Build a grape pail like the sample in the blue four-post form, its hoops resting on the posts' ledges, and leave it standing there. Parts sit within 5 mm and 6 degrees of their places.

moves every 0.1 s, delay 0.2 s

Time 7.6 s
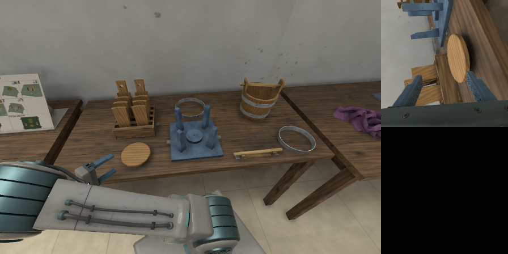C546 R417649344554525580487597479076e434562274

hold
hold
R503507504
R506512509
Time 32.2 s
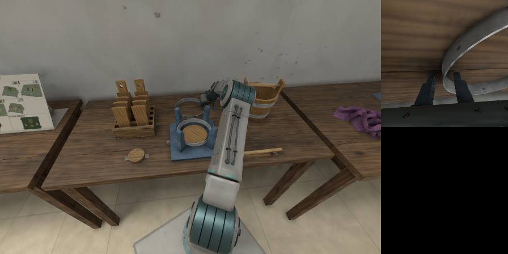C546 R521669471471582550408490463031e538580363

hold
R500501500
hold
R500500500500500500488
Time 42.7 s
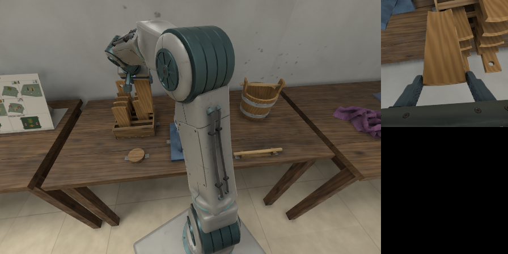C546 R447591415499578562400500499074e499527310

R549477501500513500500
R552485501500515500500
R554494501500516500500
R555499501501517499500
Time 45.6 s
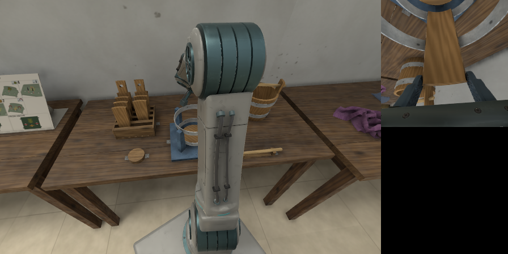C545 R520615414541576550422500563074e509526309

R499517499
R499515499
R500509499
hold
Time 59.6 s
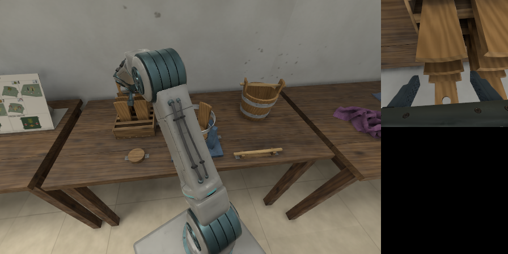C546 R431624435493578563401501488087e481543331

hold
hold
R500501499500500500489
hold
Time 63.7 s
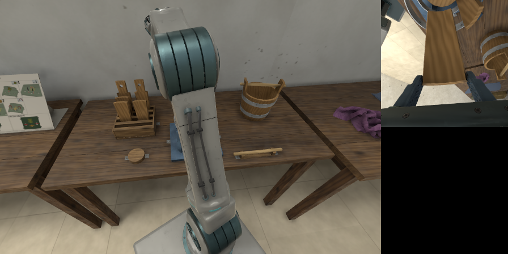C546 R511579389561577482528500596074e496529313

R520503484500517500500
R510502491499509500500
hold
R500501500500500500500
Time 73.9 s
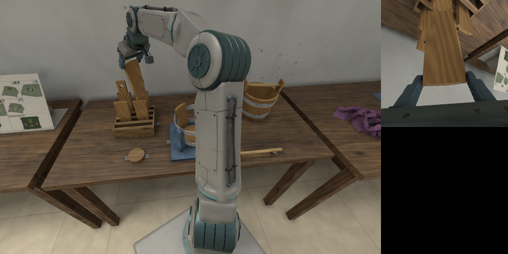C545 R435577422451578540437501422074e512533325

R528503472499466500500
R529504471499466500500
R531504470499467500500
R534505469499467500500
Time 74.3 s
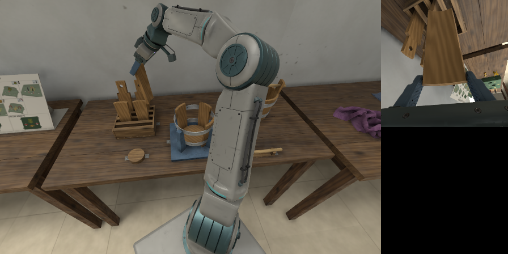C546 R445577411438578513480501402074e527537328

R538505466499466500500
R542506465499467500500
R545506463499468500500
R547506462499469499500e524509498
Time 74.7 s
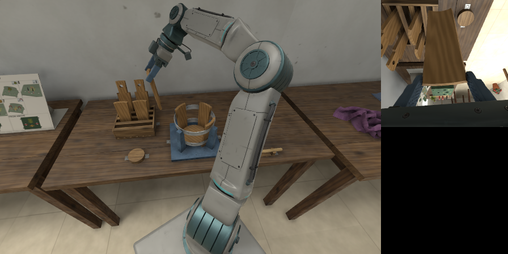C546 R459578398439577484528501404074e538541331

R546507464499473499500
R544507467499477499500
R535505473499483500500
R525504481499488499500
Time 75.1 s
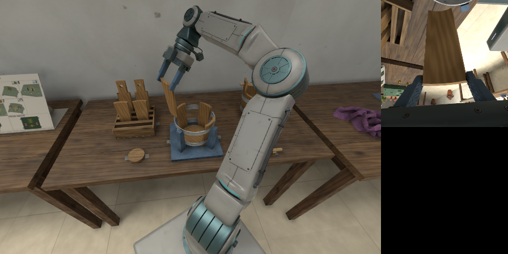C546 R477580383451577460565502424074e548544329

R513504491499494499500
hold
hold
hold
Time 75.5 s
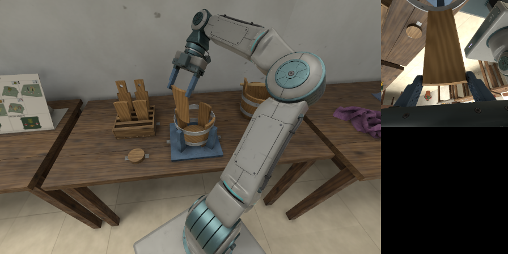C546 R488581374459577451578501437074e553544326

R500513500
R501526500
R501538501
R501545502499500501500
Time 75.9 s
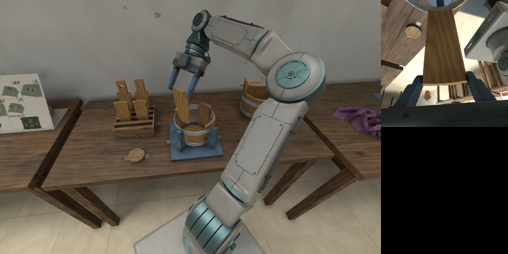C545 R488583374460577451578501437074e553545326

R501548502
R501547502
R501541501500500500500
R501535500
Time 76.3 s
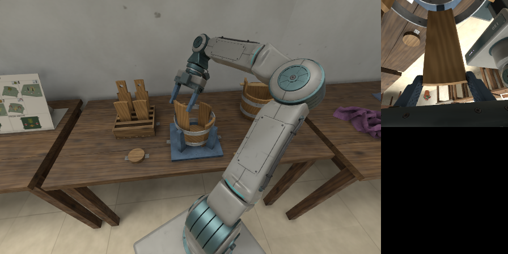C546 R488600375459576450578501437074e558550329

R501531501
R501528501500500500500
R501523501
R501519501
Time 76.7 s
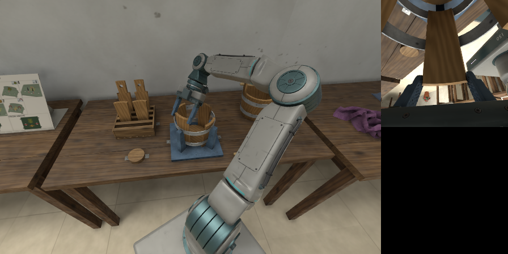C546 R488616375459576449578501438074e560555333

R500516500
R500514500
R500509500
hold
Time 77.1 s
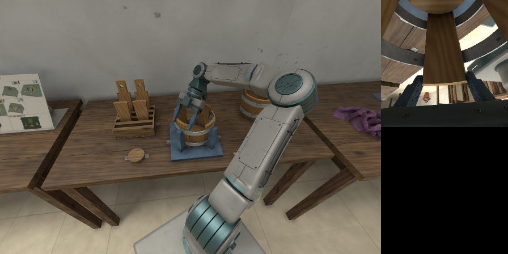C546 R489624375459576449578501438074e562558335

R500501500
hold
R500501500501500500510
hold
hold
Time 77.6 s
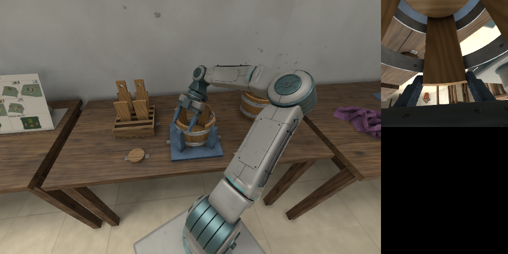C546 R489626375459576449578501438074e562559336

hold
hold
hold
R500489500
R500478500
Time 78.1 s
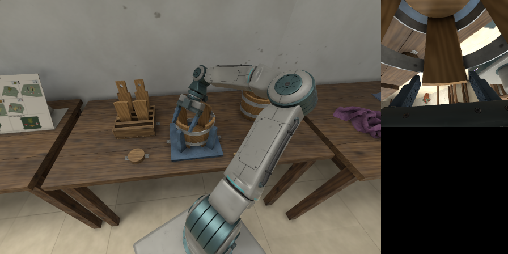C546 R489626375459576450578501438084e562558335

R499473501
R495476504499501500485
R485482514499504499500
R474488524499507499474
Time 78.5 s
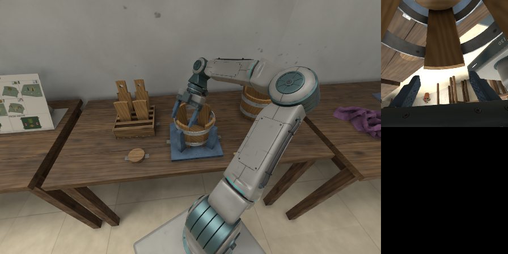C545 R488617376459576450578501437084e561556334

R465492532499509499500
R461494537499511499486
R458495538498513499500
R457496539498515499494
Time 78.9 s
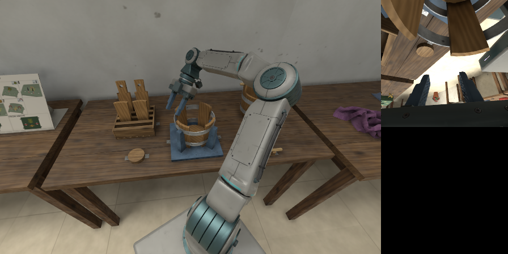C546 R477612387455576453571499430037e553556339

R459496539498517499500
R460495538498518499500
R463496535498519499500e473510516
R465497533498520499500
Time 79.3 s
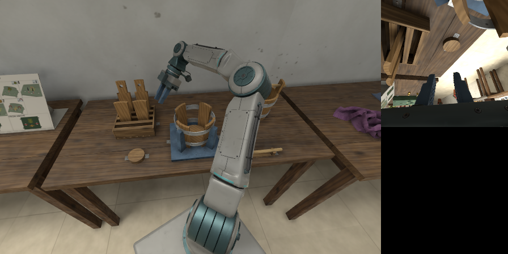C546 R460610403448576461554495416030e540560350

R467497532498520499500
R467499531498519499497
R468509528498518499497
R471518522498516499497
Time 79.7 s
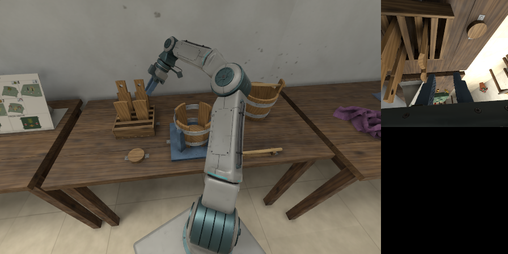C545 R446608417440576474529490405030e528563356

R479522513499510500500
R487521506500505500500
R495514502
hold
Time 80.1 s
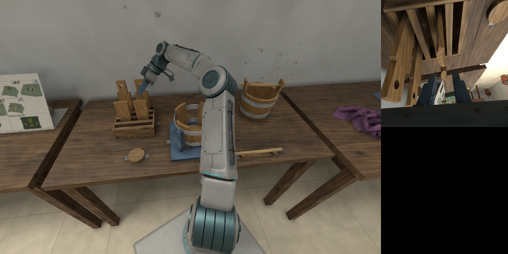C546 R435614424437576483512488401027e520567360

R500501499
hold
R500502500
R498509499
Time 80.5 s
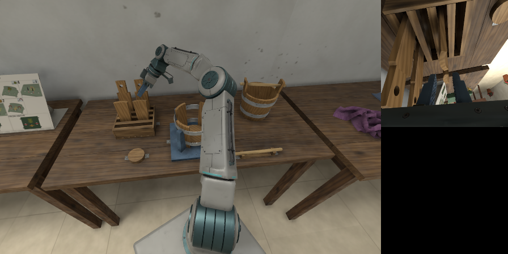C546 R434617425437576484511488401027e519567360

R495517498
R494522498
R494522498
R495521499
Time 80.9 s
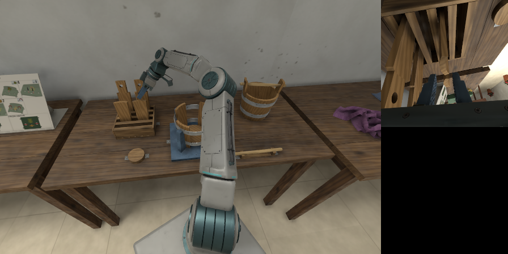C546 R433621424437576484511488401027e520568361

R495517499
R497511499
R499504499
hold
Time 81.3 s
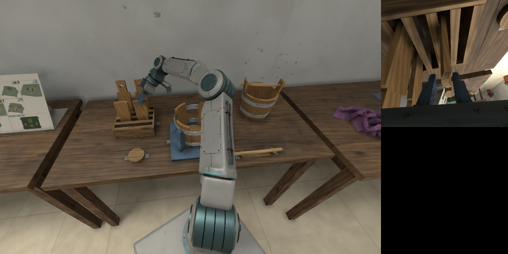C546 R431628423437576484511488401027e519571362

hold
R500501500499500500489
hold
hold
hold
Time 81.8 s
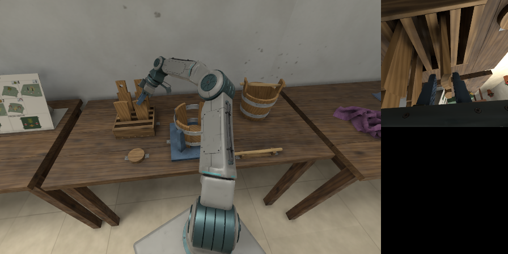C546 R431629423437576483511487401025e519571363

R500501500500500500484
hold
hold
hold
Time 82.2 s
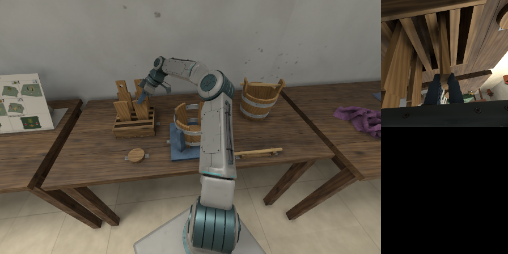C546 R431629423437576483511487401011e519571363

R500488501
R500475501
R500462501
R501456502
R507453502
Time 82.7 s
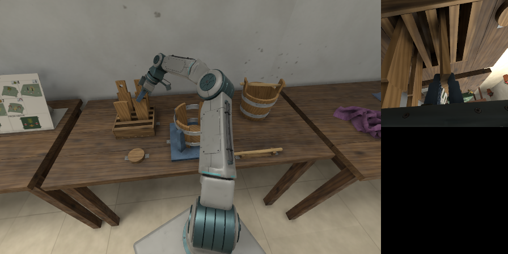C546 R431624424437576483511487401011e518570362

R514453500
R525455498
R533457496e515486490
R537458496
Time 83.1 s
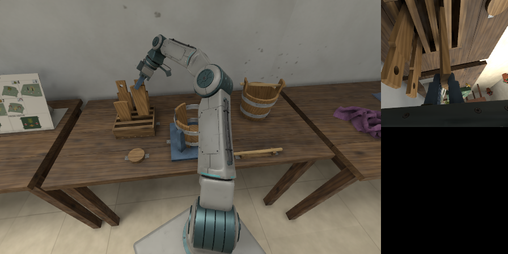C546 R434605424437576483511487401011e516564359

R539460496
R542465496
R547472496
R552484496
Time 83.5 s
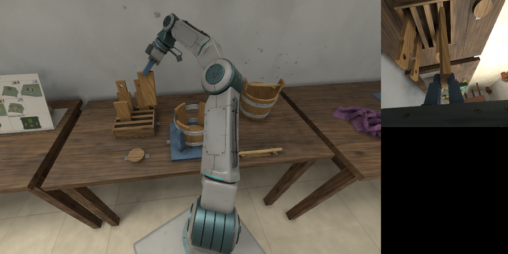C546 R448587423437576483511487401011e522559354

R555494496
R556502497
R556505497501500500500
R554507497
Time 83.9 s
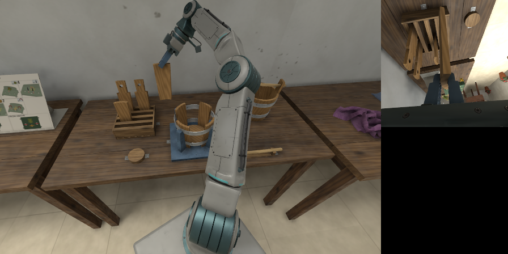C546 R470578421437576483511487401011e532555349

R551506497
R540506498
R528505498
R514503499
